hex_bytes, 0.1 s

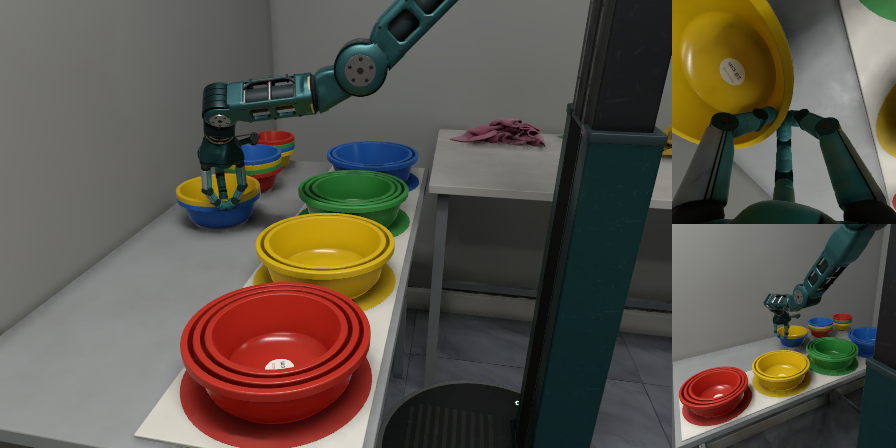R -241 420 1070, -3 100 8, 32 9 -94, 6, tips 0 -19 152, 6 4 152, -6 3 152. Base. Camera 495, 0 40 91, 100 1 0

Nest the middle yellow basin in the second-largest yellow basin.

8017FE7E9800800800FFF800800800800800800800800800800800800
